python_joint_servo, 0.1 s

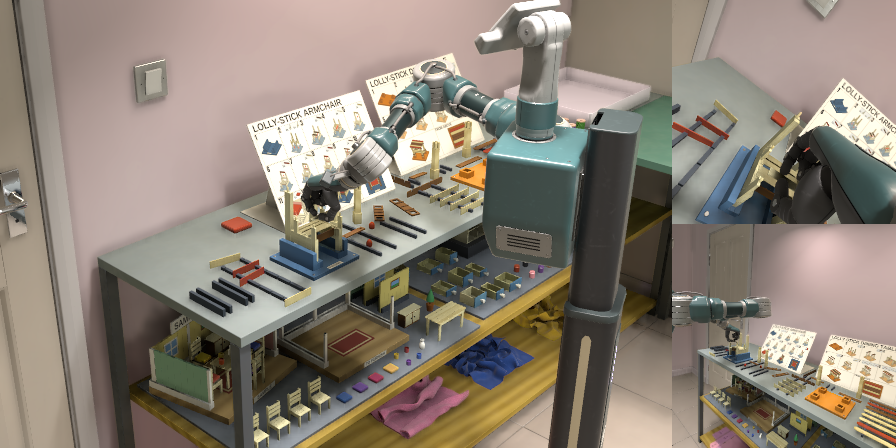R joints 97 35 -106 122 44 -94 113, 524 -73 122, 17 -6 -98, 91 -38 18, 0, tips 18 34 107, 20 54 109, 7 44 64, -10 42 57, -22 41 52. Torso joints 659. Base. Camera -257 1703 1037, 35 -83 -43, -92 -39 1
arm.servo_j([1.701, 0.606, -1.856, 2.128, 0.775, -1.637, 1.973])
arm.gripper.move(0.000)
arm.move_thumb(0.018, 0.034, 0.107)
arm.move_index(0.020, 0.054, 0.109)
arm.move_middle(0.007, 0.044, 0.064)
arm.move_ring(-0.010, 0.042, 0.057)
arm.move_little(-0.022, 0.041, 0.052)
torso.move(0.659)
base.move(0.000, 0.000, 0.000)

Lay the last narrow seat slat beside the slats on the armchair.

arm.servo_j([1.696, 0.606, -1.888, 2.099, 0.752, -1.598, 1.974])
arm.move_thumb(0.018, 0.039, 0.105)
arm.move_index(0.020, 0.050, 0.106)
arm.move_ring(-0.010, 0.043, 0.057)
arm.move_little(-0.021, 0.041, 0.053)
torso.move(0.657)
